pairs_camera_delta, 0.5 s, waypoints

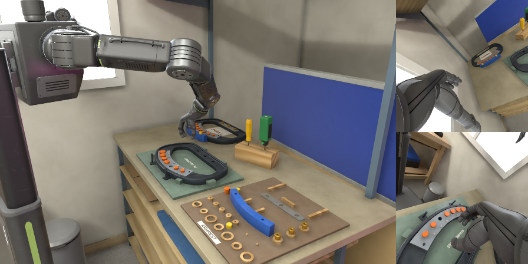R -40 16 1235, 2 94 33, -74 -21 63, 34, tips 12 16 104, 20 63 105, 6 63 105, -8 34 56, -18 33 50. L -520 -384 1486, 3 94 33, -74 24 -62, 81, tips 13 10 103, 18 -89 104, 3 -90 105, -11 -90 102, -24 -88 86. Base. Camera 609, -2 -94 -33

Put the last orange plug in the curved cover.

R: position x=+101 y=+82 z=-80 rotation rx=+0.7 ry=+34.4 rz=+12.1 grip=+1 thumb thumb_x=+0 thumb_y=+0 thumb_z=+0 index index_x=+0 index_y=+0 index_z=+0 middle middle_x=+0 middle_y=+0 middle_z=+0 ring ring_x=+0 ring_y=+0 ring_z=-1 little little_x=+0 little_y=+0 little_z=+0 | L: position x=+0 y=+0 z=+0 | base forward=+0 left=+0 turn_left=+0.0
